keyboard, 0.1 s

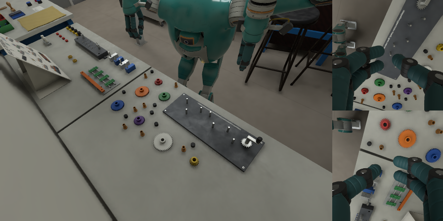R -152 361 690, 0 100 0, -35 0 -94, 16, tips 0 -17 145, 12 16 146, -12 16 146. L 203 356 437, 0 100 0, -36 0 -93, 10, tips 0 15 144, 12 -12 146, -12 -12 146. Base. Camera 639, -8 79 61, 99 10 0

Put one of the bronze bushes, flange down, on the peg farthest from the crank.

L> z7 B 2 12 -0.7
